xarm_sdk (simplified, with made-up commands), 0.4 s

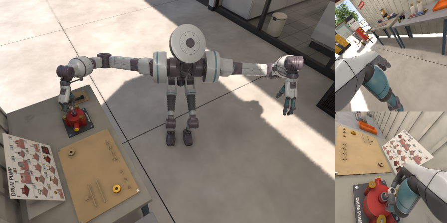R 409 -800 140, 3 -1 -100, 97 -23 3, 9, tips 24 37 133, 26 76 135, 9 56 79. L 508 568 259, 0 0 -100, -100 0 0, 119, tips 21 14 152, 30 -130 154, 6 -130 154. Base. Camera 1401 -153 1230, -66 1 -75, 2 100 0
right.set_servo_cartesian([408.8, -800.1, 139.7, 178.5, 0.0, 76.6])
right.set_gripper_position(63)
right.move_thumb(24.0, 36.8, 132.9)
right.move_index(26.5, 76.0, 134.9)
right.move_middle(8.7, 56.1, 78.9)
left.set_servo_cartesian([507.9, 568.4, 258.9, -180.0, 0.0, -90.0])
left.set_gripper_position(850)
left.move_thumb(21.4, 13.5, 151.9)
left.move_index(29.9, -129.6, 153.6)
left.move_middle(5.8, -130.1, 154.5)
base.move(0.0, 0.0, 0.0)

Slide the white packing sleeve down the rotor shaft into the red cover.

right.set_servo_cartesian([408.9, -800.4, 130.5, 178.4, 0.0, 76.6])
right.set_gripper_position(0)
right.move_thumb(24.3, 40.6, 131.9)
right.move_index(26.8, 72.4, 133.4)
right.move_middle(8.7, 56.2, 79.0)
base.move(-0.1, 0.1, 0.0)
